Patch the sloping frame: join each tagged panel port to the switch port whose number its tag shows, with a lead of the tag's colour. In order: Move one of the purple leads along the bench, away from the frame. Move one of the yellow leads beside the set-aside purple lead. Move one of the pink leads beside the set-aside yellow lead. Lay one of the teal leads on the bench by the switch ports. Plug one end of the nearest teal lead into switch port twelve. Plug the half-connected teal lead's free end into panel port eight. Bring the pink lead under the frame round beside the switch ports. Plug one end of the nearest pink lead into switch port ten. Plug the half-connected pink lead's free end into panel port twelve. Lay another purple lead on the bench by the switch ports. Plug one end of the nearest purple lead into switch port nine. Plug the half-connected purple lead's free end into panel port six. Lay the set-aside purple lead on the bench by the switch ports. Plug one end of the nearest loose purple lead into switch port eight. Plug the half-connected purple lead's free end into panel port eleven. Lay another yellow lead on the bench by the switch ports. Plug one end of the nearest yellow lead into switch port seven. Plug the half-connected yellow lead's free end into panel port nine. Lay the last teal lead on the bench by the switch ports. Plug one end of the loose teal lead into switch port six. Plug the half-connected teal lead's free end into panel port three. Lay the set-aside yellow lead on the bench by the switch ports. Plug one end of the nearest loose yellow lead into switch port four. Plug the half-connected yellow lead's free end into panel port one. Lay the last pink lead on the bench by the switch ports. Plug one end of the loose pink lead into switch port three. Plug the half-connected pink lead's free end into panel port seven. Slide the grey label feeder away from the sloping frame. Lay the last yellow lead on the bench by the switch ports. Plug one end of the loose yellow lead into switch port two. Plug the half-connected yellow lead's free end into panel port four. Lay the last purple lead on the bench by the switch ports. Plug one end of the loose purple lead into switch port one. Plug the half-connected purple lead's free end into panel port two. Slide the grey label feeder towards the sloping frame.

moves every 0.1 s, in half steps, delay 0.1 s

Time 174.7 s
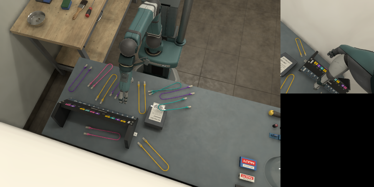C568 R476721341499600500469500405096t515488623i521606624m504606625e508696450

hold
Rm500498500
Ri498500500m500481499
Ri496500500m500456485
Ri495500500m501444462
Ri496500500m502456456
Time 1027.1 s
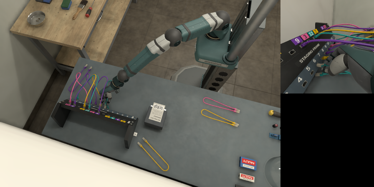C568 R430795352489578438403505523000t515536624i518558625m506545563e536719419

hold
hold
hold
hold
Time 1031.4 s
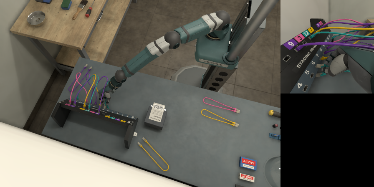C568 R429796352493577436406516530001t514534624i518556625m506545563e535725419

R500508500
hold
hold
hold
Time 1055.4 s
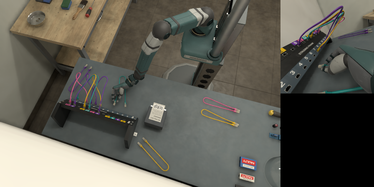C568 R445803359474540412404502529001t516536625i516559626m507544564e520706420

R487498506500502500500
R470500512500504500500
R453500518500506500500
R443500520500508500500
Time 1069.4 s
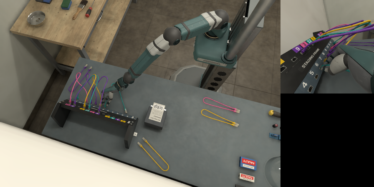C568 R430794350473557422405499532000t516537624i516555626m506544568e534716418

Rt500507498i501490497m500500499
Rt500508497m500500498
Rt501509497i502488496m500500497
Rt500510497i502487496m500500497
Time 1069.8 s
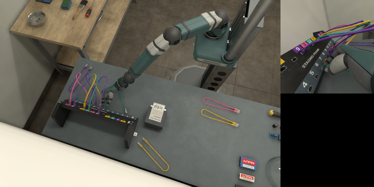C568 R430794350473557422405499532000t516537624i516555626m506544567e535715418

R500500500500500500500
Rm500501498
hold
R503500501
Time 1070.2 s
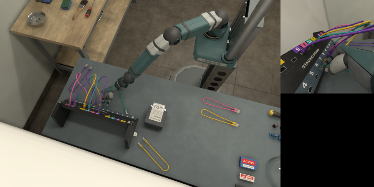C568 R430794350473557422405499532000t515537624i516554626m506544564e534716418

R500500500
hold
Rt501512496i502487495m500500499
hold
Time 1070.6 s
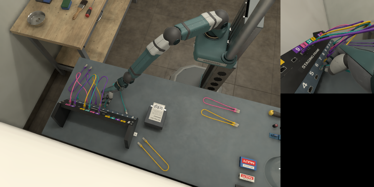C568 R430794350473557422405499532000t515537624i516554626m506545563e534716418

hold
R503500501t500509497i501492497m500499501
R504500503t500500499i500502499m500499505
Rt500492500i499511500m500499506
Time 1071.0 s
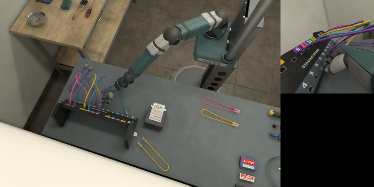C568 R430794350473557422405499532000t516537624i516554626m506545563e534716418

Rt499490500i499512499m500499509
Rt499490500i499512499m500499508
R499500498t500495500i500506500m500500507
R499500498i499504501m500501505
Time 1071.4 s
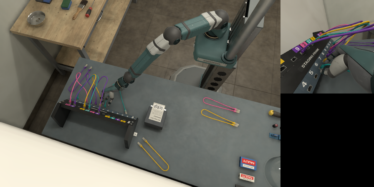C568 R430794351474557422405499532012t515527624i516564624m506543572e535715418

Ri499504501m500501505
R499490498i499504501
R502476499t500501500
R507460501i499504500
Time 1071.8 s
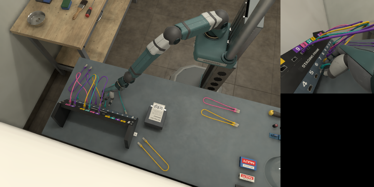C568 R431793351474557422405499532014t515526624i515566625m506544576e535715419

R512452503m499500501
R515452504i500499500m500499499
R513460505m500499498
R508476503i500498500
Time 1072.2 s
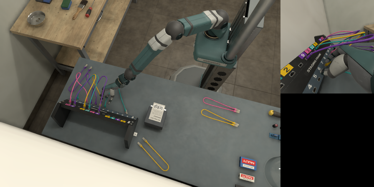C568 R433784352473557422405499531014t515527624i515568626m506544577e537706420

Rm500500498
R502500499
hold
Rm500500499
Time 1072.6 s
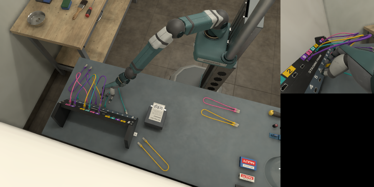C568 R434782352474557422405499531013t515527624i515567625m506544575e538703420

hold
hold
hold
R509508509497502499500
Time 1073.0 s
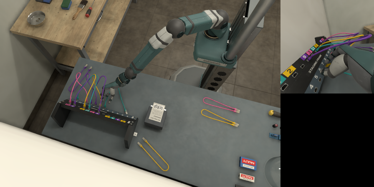C568 R434782352474557422405499531013t515527624i515567625m506544574e538703420

R520520519494504501500
R529530528490504502500
R533536533490506502500
R536538534490506502500
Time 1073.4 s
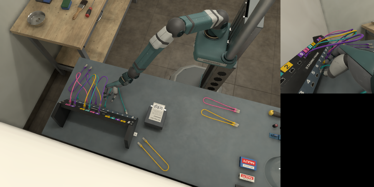C568 R437785355472554421406500533013t515527624i515567625m506544574e538702421

R536538534488506503500
R537540536488506503500
R536536534488506503500t500501500i500499500
R535518532490506502500t500505499i501495499m500500499
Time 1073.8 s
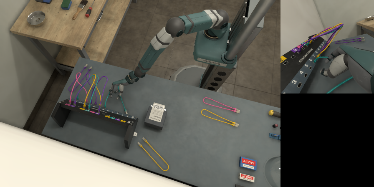C568 R445794363467546418407501538013t515527624i515567625m506544574e537702422

R538496529490504502500t500501500i500499500m500499500
R556478520494500501500m499500500
R580472511500496500500m500500501
R605484508502492499500
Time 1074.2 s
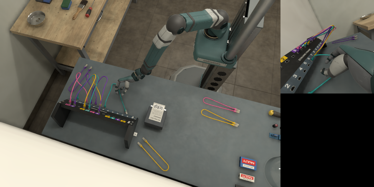C568 R455793369465541416408502539010t515529624i515565625m506543574e538699423

R622504506502490499500
R630516508502490499500
R631516507502488499500
R631514505502488499500
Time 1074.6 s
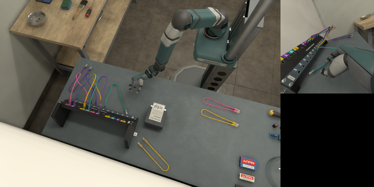C568 R480793371470542414406501534011t515528624i515565625m506544575e544690421

R626516505502486499500
R610514503502488499500
R592512503502488499500
R568508499
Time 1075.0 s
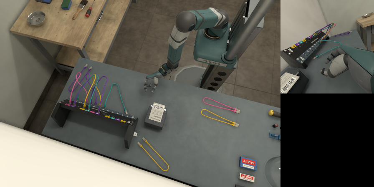C568 R502796373477543413404501527011t515528624i515565625m506544575e548688417

R548506499502494499500
R525504497
R510502498500498500500
hold
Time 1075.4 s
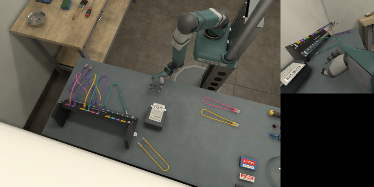C568 R512797374481544412402501522011t515528624i515565625m506544575e550688414

hold
R500500500
B505500500
B514500500
B524500500
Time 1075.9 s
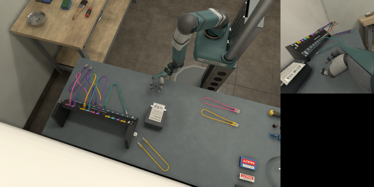C568 R512797374481544412402501522011t515528624i515565625m506544575e549688414

B534500500
B543500500
B551500500
B558500500
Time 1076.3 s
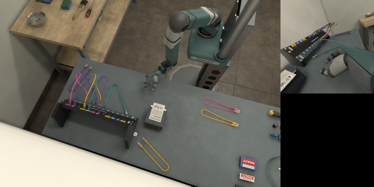C568 R500797378481544412402501522011t515528624i515565625m506544575e537688418

B564500500
B567500500
B570500500
B572500500
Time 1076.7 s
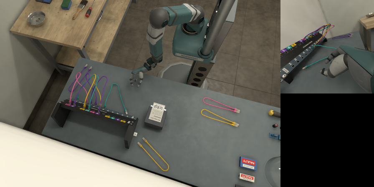C568 R478797384481544412402501522011t515528624i515565625m506544575e512688426

B572500499
B570500499
B567500500
B563500500
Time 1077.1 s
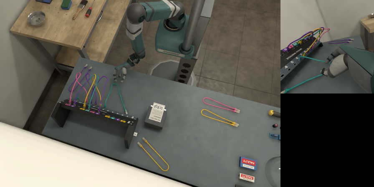C568 R446797394481544412402501522011t515528624i515565625m506544575e484688435

B556500500
B549500500
B541500500
B532500500
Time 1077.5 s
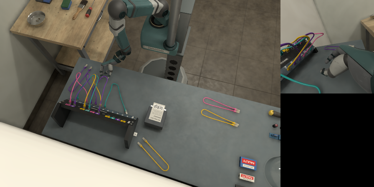C568 R423797402481544412402502522011t515528624i515565625m506544575e461688442

B522500500
B512500500
hold
hold
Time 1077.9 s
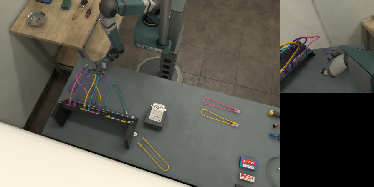C568 R414797405481544412402502522011t515528624i515565625m506544575e451688445

hold
hold
hold
R500480500
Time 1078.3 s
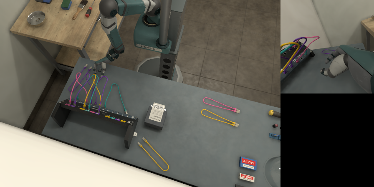C568 R414797405481544412402501522011t515528624i515565625m506544575e451688445

R500458500
R500428500
R500406500
R500380500
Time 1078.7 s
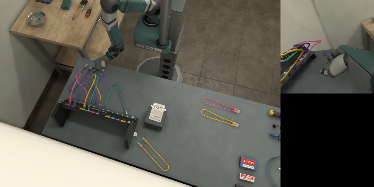C568 R414789405481544412402501522011t515528624i515565625m506544575e456681448

R504366498
R515362489500496500500
R529370473500490500500
R554398446500482500500
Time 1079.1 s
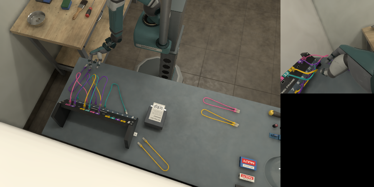C568 R415763404482544412402502521011t515528624i515565625m506544575e475659463

R576432422500474500500
R595468411500470500500
R607490408500468500500
R617500414500466500500
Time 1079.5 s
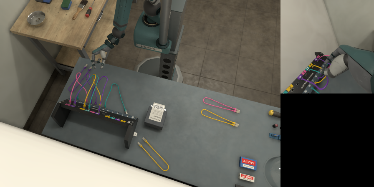C568 R427748393493545411400501508011t515528624i515565625m506544575e492651471

R624504420499466498500
R626516425499468498500
R617536429499468498500
R590570429500474500500
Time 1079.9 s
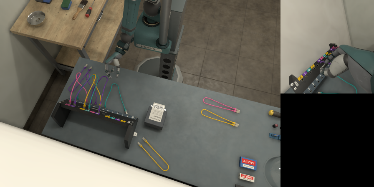C568 R454748375516545412401502483011t515528624i515565625m506544575e496651466

R559604432498482501500
R526628439500490500500
R504636447499496498500
R491638453
